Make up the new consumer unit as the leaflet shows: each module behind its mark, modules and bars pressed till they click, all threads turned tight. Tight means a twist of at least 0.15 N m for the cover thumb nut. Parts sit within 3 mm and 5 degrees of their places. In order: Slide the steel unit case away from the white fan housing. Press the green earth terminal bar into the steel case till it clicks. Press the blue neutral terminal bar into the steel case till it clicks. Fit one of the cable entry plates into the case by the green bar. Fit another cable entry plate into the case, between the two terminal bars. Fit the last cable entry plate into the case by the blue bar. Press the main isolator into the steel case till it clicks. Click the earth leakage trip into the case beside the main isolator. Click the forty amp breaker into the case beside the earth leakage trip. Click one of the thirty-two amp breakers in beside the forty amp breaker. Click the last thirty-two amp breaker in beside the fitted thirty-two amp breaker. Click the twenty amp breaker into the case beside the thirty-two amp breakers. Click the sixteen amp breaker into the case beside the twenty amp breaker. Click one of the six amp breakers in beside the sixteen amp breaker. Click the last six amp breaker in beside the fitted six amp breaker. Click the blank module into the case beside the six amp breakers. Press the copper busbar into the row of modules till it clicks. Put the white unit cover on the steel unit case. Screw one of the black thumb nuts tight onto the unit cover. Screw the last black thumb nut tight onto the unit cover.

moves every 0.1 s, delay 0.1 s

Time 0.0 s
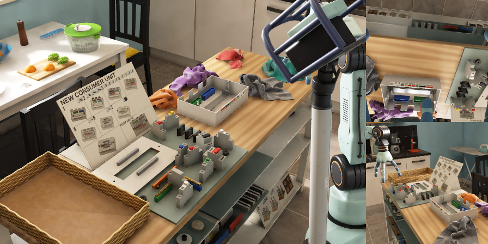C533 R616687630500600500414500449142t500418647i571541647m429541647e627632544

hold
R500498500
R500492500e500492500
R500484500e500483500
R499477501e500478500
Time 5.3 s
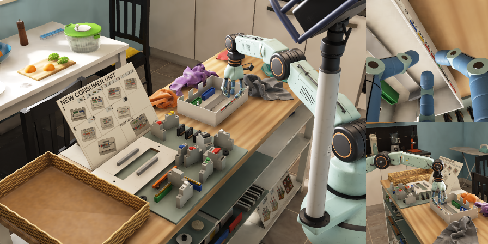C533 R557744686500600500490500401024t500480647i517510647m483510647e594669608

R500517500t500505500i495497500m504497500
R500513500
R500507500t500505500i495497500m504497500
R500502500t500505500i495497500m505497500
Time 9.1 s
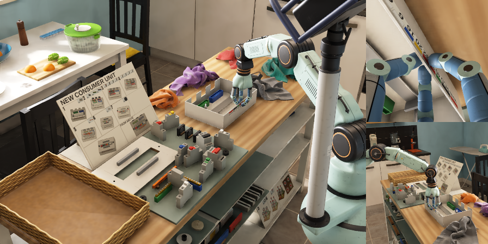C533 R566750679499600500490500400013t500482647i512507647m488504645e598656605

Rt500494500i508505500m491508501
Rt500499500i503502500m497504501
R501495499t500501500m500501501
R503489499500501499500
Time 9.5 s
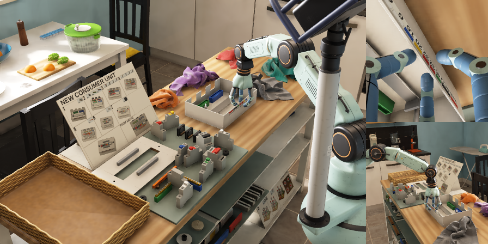C533 R566749679499600500490500400030t500476647i519511647m480512646e598655604

R503476499t500501500
R502462500t500501500m501499500
R501462500t500501500
R500471500
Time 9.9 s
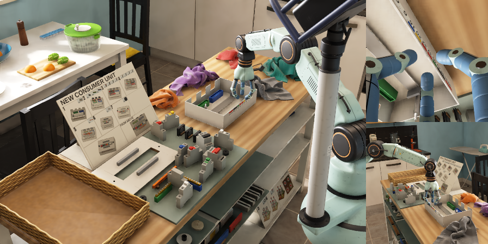C533 R567735679500600501489500401029t500478647i519511647m481511647e600649602

R499484500
R500494500
R500499500
hold
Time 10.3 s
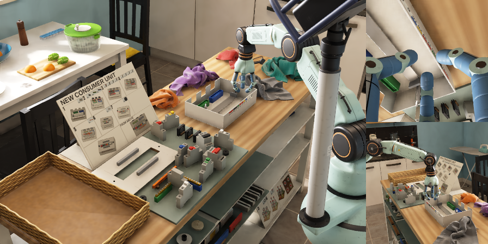C533 R567731679500600500489500401028t500478647i519511647m481511647e600648601

hold
B501499501
B503495504
B507490509
B511485514
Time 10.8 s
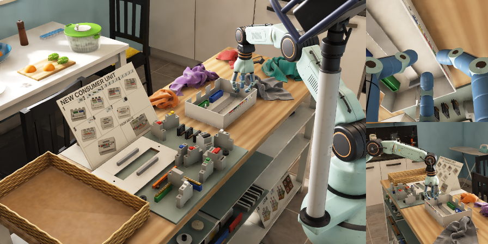C533 R566731680500600500491500400028t500478647i519511647m481511647e600648603

B515481518
B518477522
B521474526
B523471529
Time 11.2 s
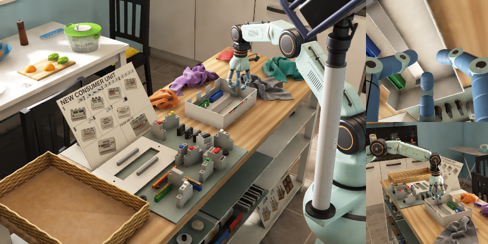C533 R560731687500600500497500400028t500478647i519511647m481511647e600648612

B525468531
B526467532
B527466534
B528464535
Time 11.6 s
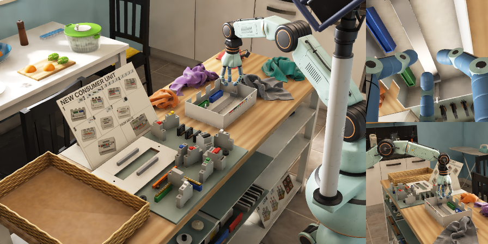C533 R553731696500600500506500400028t500478647i519511647m481511647e599648623

B528464535
B527465534
B527467533
B525469531
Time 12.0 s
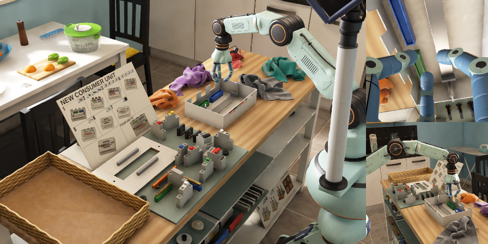C533 R541731706500600500518500402028t500478647i519511647m481511647e595648641

B523471529
B521473526
B518477522
B514481519
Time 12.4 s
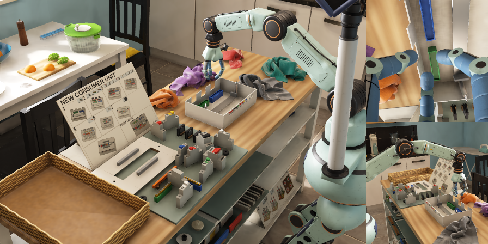C533 R532731713500600500526500403028t500478647i519511647m481511647e591648652

B511485514
B508489510
B504494506
hold
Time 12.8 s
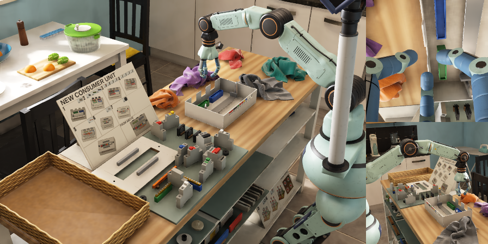C533 R528731715500600500529500404028t500478647i519511647m481511647e589648656

hold
hold
hold
hold
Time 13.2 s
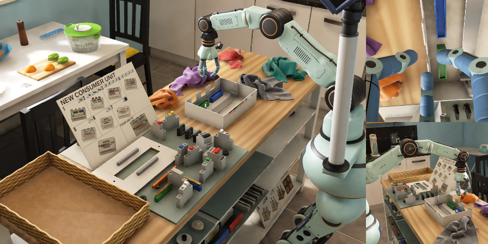C533 R528731715500600500529500404028t500478647i519511647m481511647e589648656

R498500493t500498500i502501500m498501500
R496501483500501500500
R492501469500502500500i501501500
R488501456500503500500
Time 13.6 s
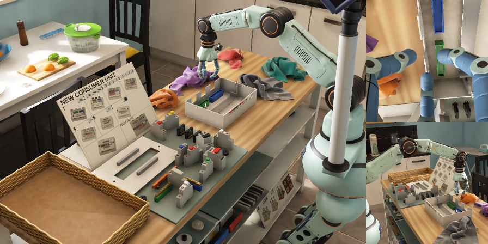C533 R526732707500600500527500404032t500476647i521512647m479512647e589645652

R486502446500504500500
R485503442500504500500
R485503440500503500500
R485502441499503500500
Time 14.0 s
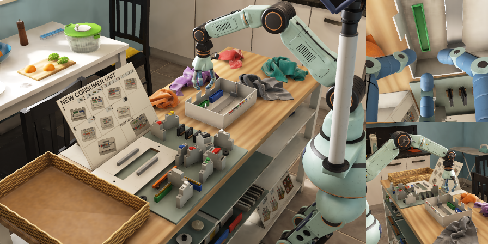C533 R520733682500600501522501402032t500476647i521512647m479512647e588636640

R484502440499504500500
R484503440500504500500
R484503440500504500500
R485503440499504500500
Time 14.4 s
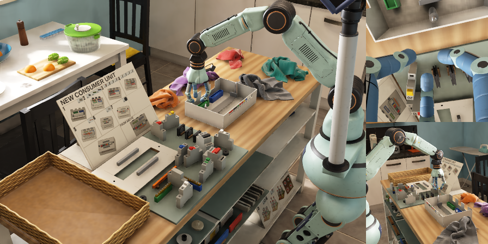C533 R512734656500600501516501401032t500476647i521512647m479512647e585632627

R485502441499504500500
R485502442499504500500
R485503441499503500500
R484503441499503500500
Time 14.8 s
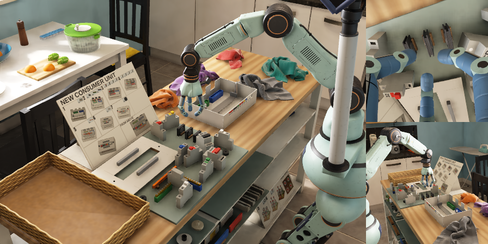C533 R506735633500600501511501401032t500476647i521512647m479512647e582632619

R484503441500504500500
R485503440500504501500
R485503441499504501500
R485503441499504500500
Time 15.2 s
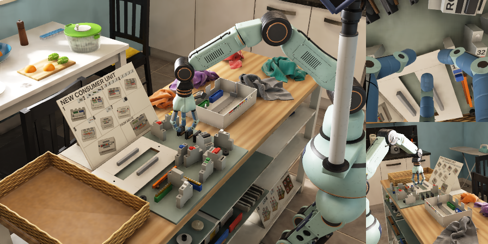C533 R498736603500600501504501400032t500476647i521512647m479512647e577636604

R485503441499504500500
R485503441499503500500
R485503441500503500500
R485504441500504501500
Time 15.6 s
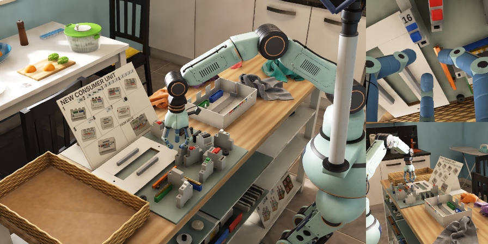C533 R491738577500600501499501400032t500476647i521512647m479512647e571645591

R484505441499504501500
R485505443499503500500
R487510451499503500500
R490514461499503501500
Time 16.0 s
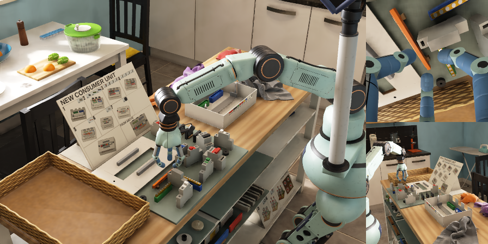C533 R485740552500600501493501400032t500476647i521512647m479512647e565660578

R494514477
R497511491
R499506498500500500500
R500502500
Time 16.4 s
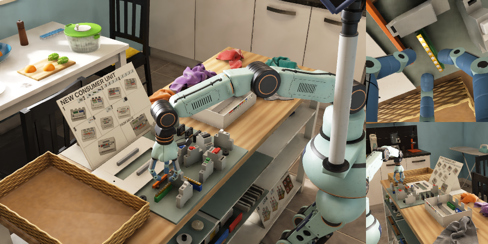C533 R483745546500600501492501400032t500476647i521512647m479512647e564668574

hold
hold
R499502500
R497506501
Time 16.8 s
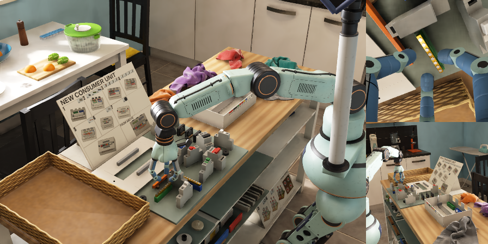C533 R483746546500600501492500400032t500476647i521512647m479512647e564668574

R496514501
R497521500499500501500
R498524500
R500523501500500500500t500505500i496497500m504497500
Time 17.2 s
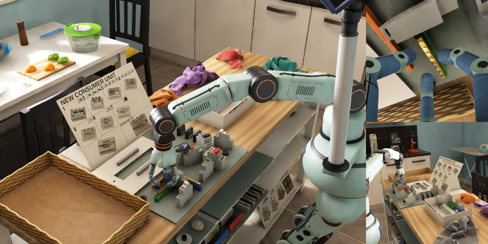C533 R481754546499600500492500400032t500476647i521512647m479512647e562672574

R500519500
R499511500t500505500i496497500m505497500
R500505500t500505500i496498500m505498500
Rt500501500i499500500m501500500
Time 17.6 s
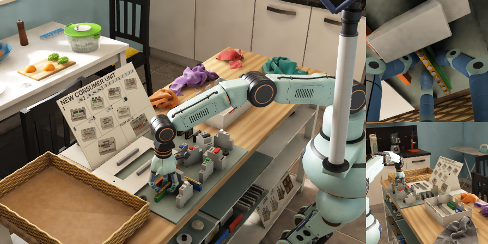C533 R481759546499600500492500400022t500481647i517509647m483509647e562676574

R500500500t500503498i495497497m504498497
Rt500506497i491495495m508495495
Rt500505497i492495496m507496496
Rt500504498m506499498
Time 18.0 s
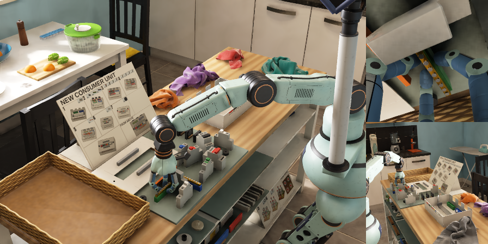C533 R482759546499600500492500400016t500484645i515509646m487506644e562675574

Ri492494496m504501499
hold
R500499500
R500494500
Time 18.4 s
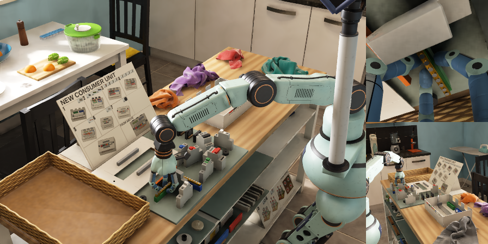C533 R481759546499600500492500400016t500485645i515509646m487506645e562675574

R500487500m505502499
R500476500
R500466501500501500500
R501458505500503500500
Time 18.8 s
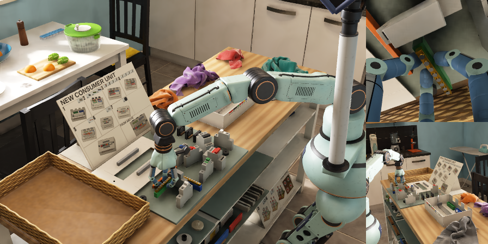C533 R481749546499600500491500400016t500485645i516509646m487507645e563670574

R504456512500507500500i492493496
R508463528500517500500t500505499i491495496m506497497
R512474543500528500500t500506498i489494495m507496496
R515486555500535500500m508496496
